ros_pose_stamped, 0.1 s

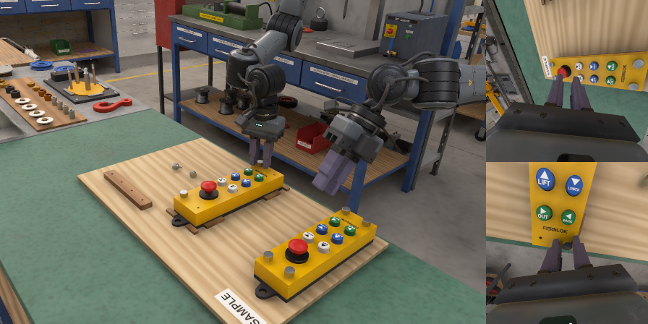R 383 41 74, 0 0 -100, 54 -84 0, 24. L 429 330 173, 53 1 -85, -84 16 -52, 18. Base. Camera 911 820 565, -46 -75 -47, -87 50 5
right_pose: {position: {x: 0.3830, y: 0.0413, z: 0.0735}, orientation: {x: -0.959, y: -0.282, z: -0.001, w: 0.002}}
right_gripper: {position: 0.0244}
left_pose: {position: {x: 0.4295, y: 0.3302, z: 0.1730}, orientation: {x: -0.625, y: 0.731, z: -0.176, w: 0.210}}
left_gripper: {position: 0.0183}
base: {forward: 0.0000, left: 0.0000, turn_left: 0.000}

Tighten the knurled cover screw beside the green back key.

right_pose: {position: {x: 0.3823, y: 0.0410, z: 0.0736}, orientation: {x: -0.910, y: -0.415, z: -0.003, w: 0.001}}
right_gripper: {position: 0.0004}
left_pose: {position: {x: 0.4295, y: 0.3301, z: 0.1732}, orientation: {x: -0.625, y: 0.731, z: -0.176, w: 0.210}}
base: {forward: 0.0000, left: -0.0001, turn_left: 0.000}
